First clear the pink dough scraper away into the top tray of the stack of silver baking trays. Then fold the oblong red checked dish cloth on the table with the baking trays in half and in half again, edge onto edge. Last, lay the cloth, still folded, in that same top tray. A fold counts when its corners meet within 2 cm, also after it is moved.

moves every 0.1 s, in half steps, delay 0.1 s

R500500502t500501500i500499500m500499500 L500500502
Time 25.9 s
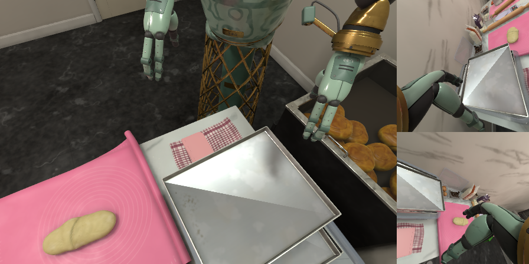C558 R484573338500600500468500405081t513490603i518589604m503590605e453512397 L553585312500600500532500595080t513510603i518411604m503410605e550505372

R503512503500498500500t500509501i500491501m500491500
R506530507502494500500t500511501i500486501m500488500
R510554510502486500500t500514501i500487501m500488500
R515578511504480501500t500512500i500488500m500488500
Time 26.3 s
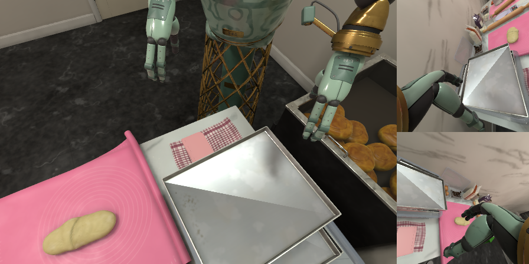C558 R485577338500600501471501404068t513499604i518578605m503580605e453512396 L553585312500600500532500595080t513510603i518411604m503410605e550505372

R515594513504478501500t500504500i500498500m500499500
R516602515506478499500t501516499i500490499m500494499
R518604516506476499500t500502500i500500499m500498500
R518604516504476499500t501515498i500491499m500493499e492572438
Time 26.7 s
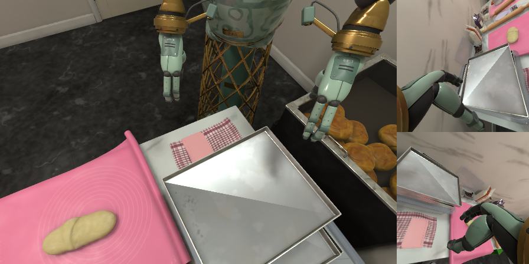C558 R488598341499600505487505401046t513511605i518568605m503573605e452519387 L553585312500600500532500595080t513510603i518411604m503410605e550505372

R518604516504476499500t500497500i500501500m500497500e491582443
R518604514506474501500e493586452
R518604514506474501500e499588459
R516604515504476499500
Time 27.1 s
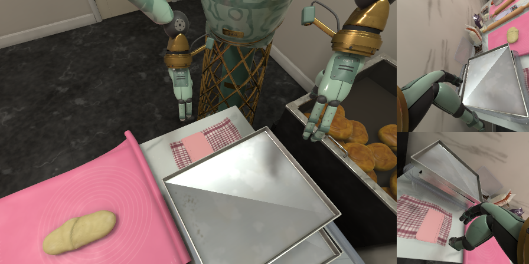C558 R492621344498600510506510401043t513512604i518567605m503569605e451535374 L553585312500600500532500595080t513510603i518411604m503410605e550505372

R516600515504476499500
R516596515504478501500
R513578513504482499500
R509556510502486500500
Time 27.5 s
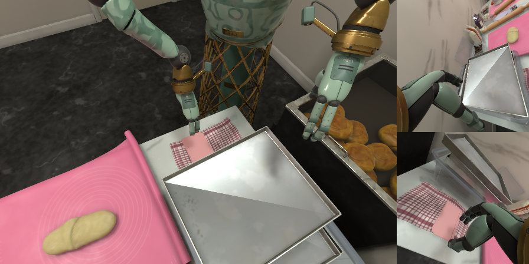C558 R495644347496599513525514404045t513510604i518568605m503569605e454557368 L553585312500600500532500595080t513510603i518411604m503410605e550505372

R505530505
R503512503500498500500
hold
hold
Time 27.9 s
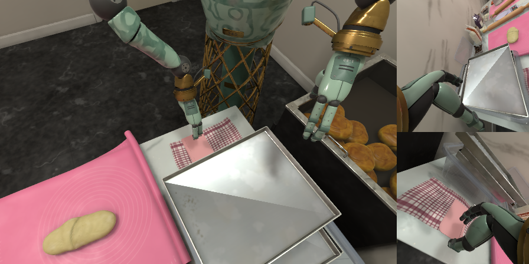C558 R496649348496599513528514405045t513510604i518568605m503569605e454560368 L553585312500600500532500595080t513510603i518411604m503410605e550505372

R500502502
R500516502
R503534503
R503540503
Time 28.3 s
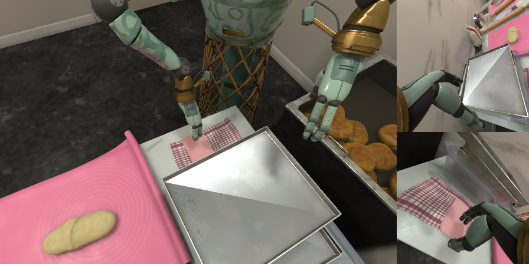C558 R496651348496599513528514405045t513510604i518568605m503569605e455562368 L553585312500600500532500595080t513510603i518411604m503410605e550505372

R500538502e503536505
R500528502e501528506
R500518502
R500510502
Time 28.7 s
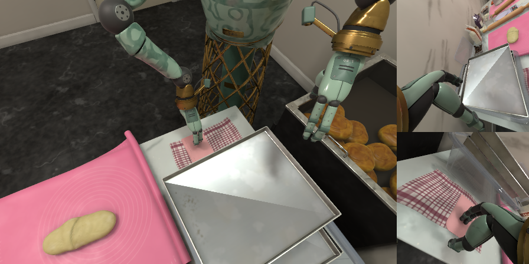C558 R496658348496599513528514405045t513510604i518568605m503569605e456569368 L553585312500600500532500595080t513510603i518411604m503410605e550505372

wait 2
Ri500501501
Rm500500501
R499504504
R498506509i500502500
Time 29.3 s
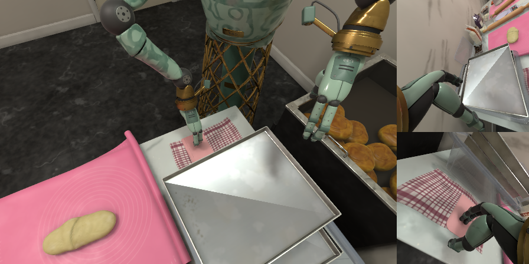C558 R496659348496599513528513405045t513510604i518567606m503569605e456570369 L553585312500600500532500595080t513510603i518411604m503410605e550505372

R495508513
R490508521i500502500
R488508527
R485508532500500500500i500499500m500499500
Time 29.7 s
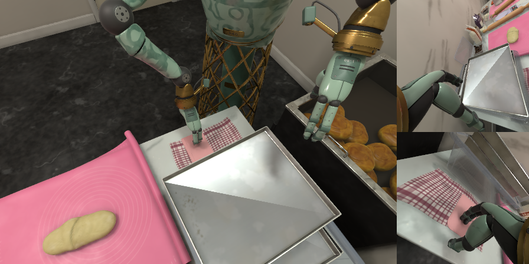C558 R496659349496599512528512405047t513510604i518571605m503569605e454571370 L553585312500600500532500595080t513510603i518411604m503410605e550505372

R480512537489500496500i500497500
R479516542476500493500t500502500i500496500m500497500
R479516544470500493500i500495500
R480516539467502491500t500505500i500495500m500495500
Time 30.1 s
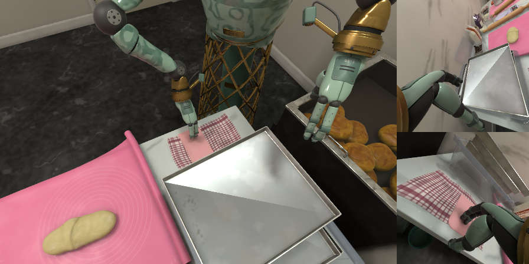C558 R493660355500600501528501404047t513510604i518572605m504568605e448576377 L553585312500600500532500595080t513510603i518411604m503410605e550505372

R484516537467502489500i500495500
R483514535467500491500i500495500
R485514532467500491500t500502500i500498500m500498500
R488514527467500489500t500507499i500495500m500497500
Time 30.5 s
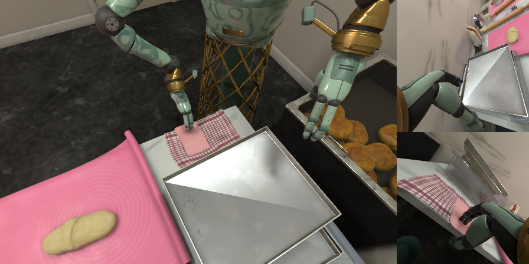C558 R489662362508596472527471408039t513515604i518566605m504567605e442587392 L553585312500600500532500595080t513510603i518411604m503410605e550505372

R494514518467500489500t500510498i500493499m500495499
R499512506465500492500t500506499i500495499m500496500
R502510500465500492500t500506499i500493499m500494500
R502508498467500489500t500501500i500495500m500496500
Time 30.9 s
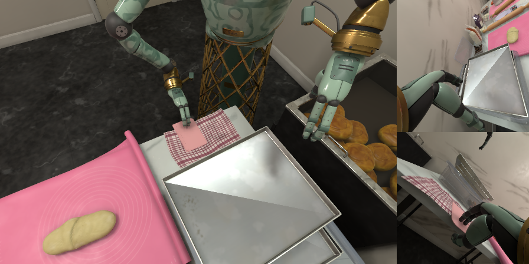C558 R488664364514586451524449418030t513522603i518564605m504566605e445594397 L553585312500600500532500595080t513510603i518411604m503410605e550505372

R502506498467500489500i500497500
R502506498465500490500
R502504500465500490500t500502500i500496500m500497500
R502502500467500491500
